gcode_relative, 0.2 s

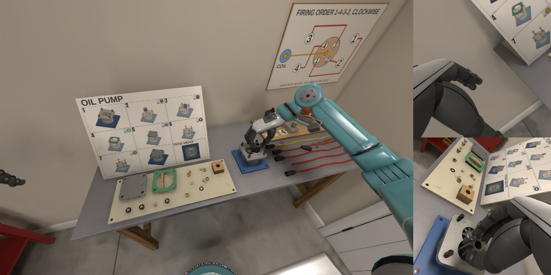R 476 -301 85, 0 0 -100, 28 96 0, 22, tips 15 27 124, 23 64 126, 6 65 125. L 398 410 151, 0 0 -100, -100 0 0, 96, tips 15 12 123, 21 -106 124, 4 -106 125. Base. Head -14 44. Camera 170 -20 480, 69 -18 -70, -25 -97 0

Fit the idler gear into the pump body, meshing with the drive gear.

T1 G91 G1 X-0.6 Y-0.4 Z-0.9 A0.0 B0.0 C0.0 S7.6
